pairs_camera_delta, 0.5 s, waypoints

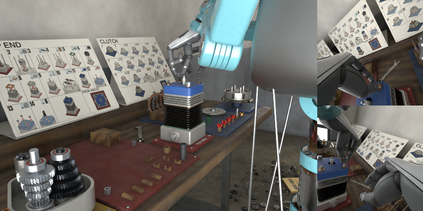R 135 -133 1097, -13 95 -27, -98 -16 -9, 21, tips 15 29 125, 21 65 125, 4 65 125. L 69 -113 982, 1 97 24, 100 0 -6, 0, tips 15 -37 124, 16 -59 125, 7 -45 63. Base. Camera 340, -1 -97 -23

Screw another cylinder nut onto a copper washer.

R: position x=+0 y=+0 z=+0 grip=-1 thumb thumb_x=+1 thumb_y=+1 thumb_z=+0 index index_x=+0 index_y=+0 index_z=+0 middle middle_x=+0 middle_y=+0 middle_z=+0 | L: position x=+0 y=+9 z=+2 rotation rx=+0.5 ry=+0.0 rz=+0.0 grip=-1 thumb thumb_x=+1 thumb_y=-12 thumb_z=-4 index index_x=+2 index_y=+13 index_z=-4 middle middle_x=+0 middle_y=+1 middle_z=+1 | base forward=+0 left=+0 turn_left=+0.0
